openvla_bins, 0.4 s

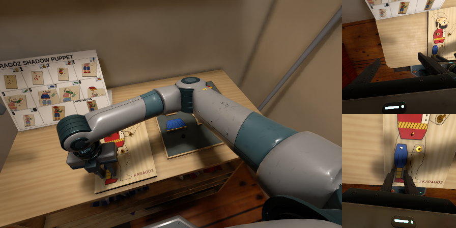R -229 216 573, 0 66 75, 98 -14 13, 30. L -523 1 405, 0 66 75, 96 -21 18, 128. Base. Head -16 49. Camera 602, 0 -66 -75

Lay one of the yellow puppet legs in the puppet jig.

128 114 111 128 128 128 60 128 128 128 128 128 128 255 128 128 128 128 128
